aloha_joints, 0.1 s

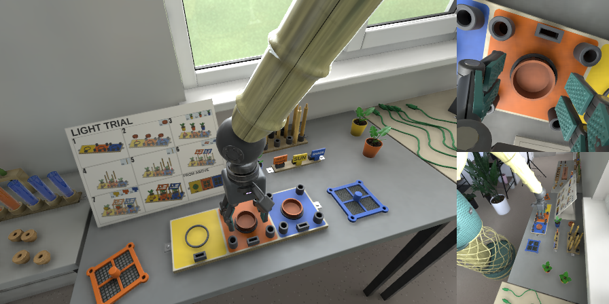R joints 128 -12 16 99 -12 -29 55, 721 14 48, -1 0 -100, 43 90 0, 70. Torso joints 600. Base. Camera 491 210 517, 61 -44 -66, -64 -77 -8
[2.238, -0.201, 0.283, 1.734, -0.209, -0.507, 0.962, 0.62, 0.600, 0.000, 0.000, 0.000]

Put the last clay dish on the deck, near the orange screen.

[2.293, -0.167, 0.304, 1.741, -0.228, -0.560, 0.958, 0.63, 0.599, 0.000, 0.000, 0.000]
